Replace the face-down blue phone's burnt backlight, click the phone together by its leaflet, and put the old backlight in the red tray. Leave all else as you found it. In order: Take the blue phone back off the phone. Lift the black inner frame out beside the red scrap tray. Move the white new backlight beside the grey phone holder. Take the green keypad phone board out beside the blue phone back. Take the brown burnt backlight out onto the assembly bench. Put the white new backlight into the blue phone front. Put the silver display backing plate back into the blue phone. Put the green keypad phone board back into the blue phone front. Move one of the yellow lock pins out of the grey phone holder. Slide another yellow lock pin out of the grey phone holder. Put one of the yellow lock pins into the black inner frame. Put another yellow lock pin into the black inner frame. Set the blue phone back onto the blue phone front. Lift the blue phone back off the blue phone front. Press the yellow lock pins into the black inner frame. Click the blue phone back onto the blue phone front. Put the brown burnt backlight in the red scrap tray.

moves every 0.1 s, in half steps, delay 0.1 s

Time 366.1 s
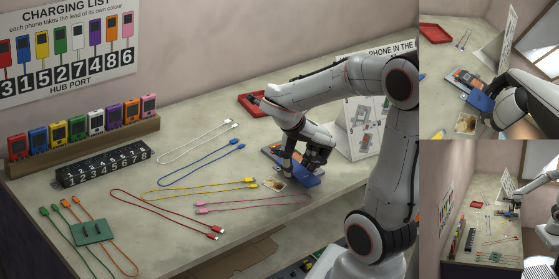C534 R585769620499600501579500562045t521536677i534602678m509602678r486561580l469559572e612646526

R500520498
hold
hold
hold
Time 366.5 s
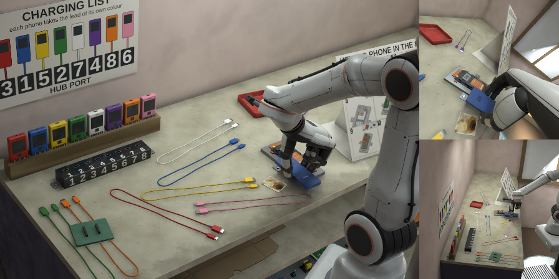C534 R585769620500600502579499561045t521536677i534602678m509602678r486561580l469559572e612646526

hold
hold
hold
hold
hold
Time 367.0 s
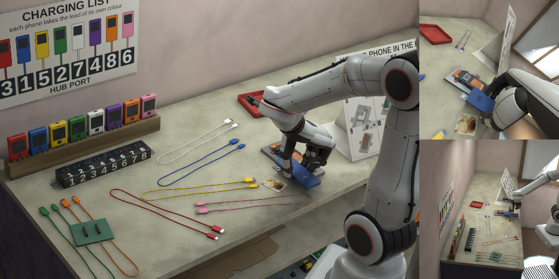C534 R585769620500600502579499561045t521536677i534602678m509602678r486561580l469559572e612646526

hold
hold
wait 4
R500512498
R500506498
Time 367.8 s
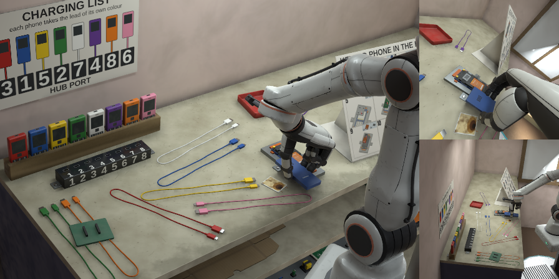C534 R585769620500600502579499561045t521536677i534602678m509602678r486561580l469559572e612646526

R500500500
R500492500
R500488500
R498486502
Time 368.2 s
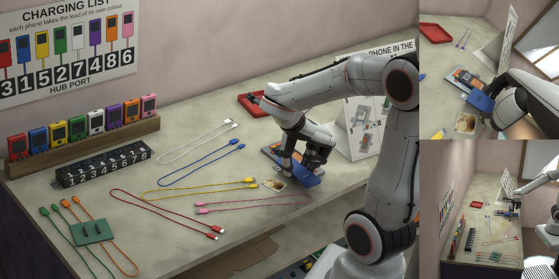C534 R585768620499600500579501562046t521536677i534603678m509603678r486561580l469559572e612646526

R489492513
R478498528
R465500545
R456500557
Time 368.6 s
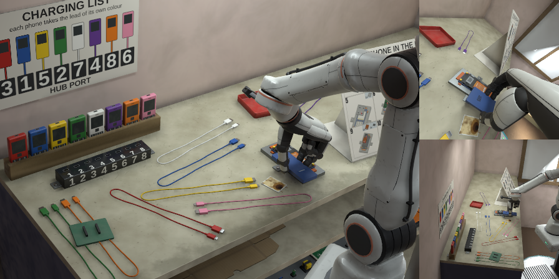C534 R582767624499600499579502562046t521536677i534603678m509603678r486561580l469559572e610646528

R451500564
R447500566
R449500564
R456500557
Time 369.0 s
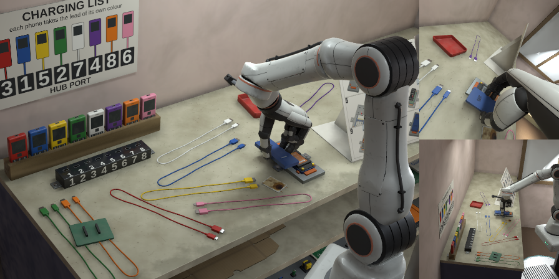C534 R570767638499600498579502562046t521536677i534603678m509603678r486561580l469559572e601649541

R465500545
R476500530
R489504515
R498508504
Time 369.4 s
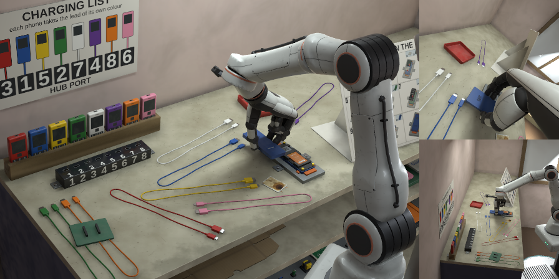C534 R563767647499600498579502562046t521536677i534603678m509603678r486561580l469559572e594652550

R502510498
R502508498
R502508498
R502512498
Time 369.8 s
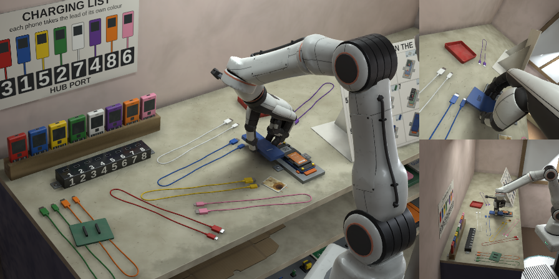C534 R563769647499600499579501562046t521536677i534603678m509602678r486561580l469559572e594653551

R502514498
R502518498
hold
Rm500484496
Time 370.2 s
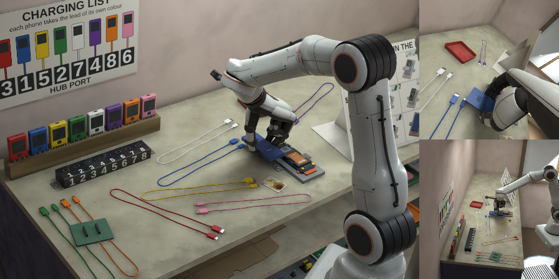C534 R563770648500600500579500562045t522535677i534602678m508601676r486561579l469559572e593653551

Rm500483495
hold
hold
hold
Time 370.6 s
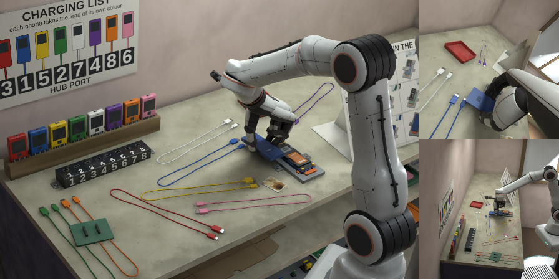C534 R563770648500600500579500562045t522535677i534602678m509601676r486561579l469560572e593653551

hold
hold
hold
hold
hold
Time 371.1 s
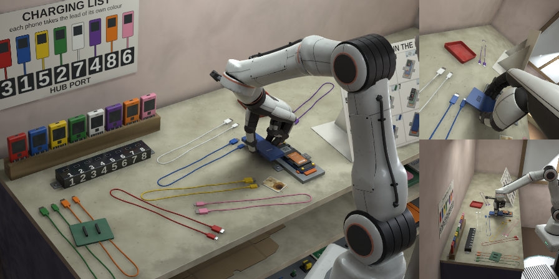C534 R563770648500600500579500562045t522535677i534602678m509601676r486561580l469559572e593653551

hold
hold
hold
hold
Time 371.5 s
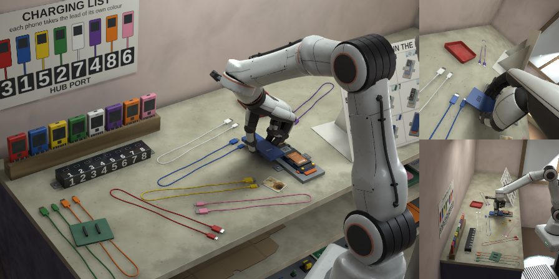C534 R563770648500600500579500562045t522535677i534602678m509601676r486561580l469559572e593653551

hold
hold
hold
R502508498
